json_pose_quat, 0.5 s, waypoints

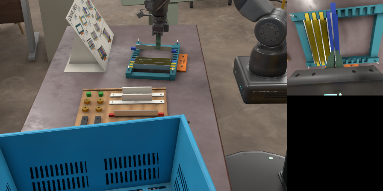R 490 -279 99, 4 0 -100, -12 -99 0, 2. Base. Camera 516 1531 951, 2 -85 -53, -100 -1 -2
{"arm": {"position": [0.490, -0.279, 0.099], "rotation": [0.000, 0.998, -0.061, 0.018], "gripper": 0.002}, "base": [0.000, 0.000, 0.000]}

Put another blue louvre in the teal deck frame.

{"arm": {"position": [0.489, -0.286, 0.074], "rotation": [0.002, 0.998, -0.061, 0.019], "gripper": 0.000}, "base": [-0.001, 0.000, 0.000]}
